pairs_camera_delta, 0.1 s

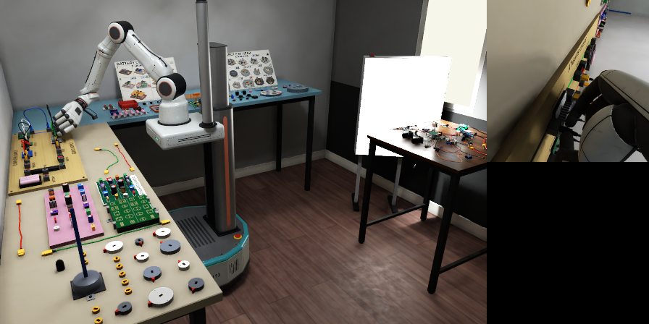R -956 -141 1979, -77 61 -17, 47 36 -81, 2, tips 24 50 155, 25 83 157, 9 64 90, -14 60 80, -31 59 73. Base. Camera 1516, -2 -92 -39

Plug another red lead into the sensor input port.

position x=+0 y=+0 z=+0 grip=+3 thumb thumb_x=+0 thumb_y=-2 thumb_z=+0 index index_x=-1 index_y=+3 index_z=-1 middle middle_x=+0 middle_y=-3 middle_z=+11 ring ring_x=+0 ring_y=+0 ring_z=+4 little little_x=+0 little_y=-2 little_z=+4 | base forward=+0 left=+0 turn_left=+0.0
